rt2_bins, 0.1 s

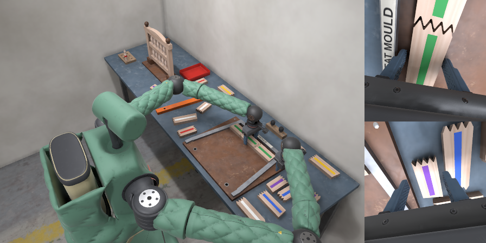R 781 -244 819, 0 0 -100, 5 -100 0, 63. L 818 58 776, 0 0 -100, -100 -5 0, 67. Camera -50 -843 2068, 32 66 -68, 88 -48 -6

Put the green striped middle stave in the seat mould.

0 128 128 128 128 128 128 110 128 128 129 128 128 128 99
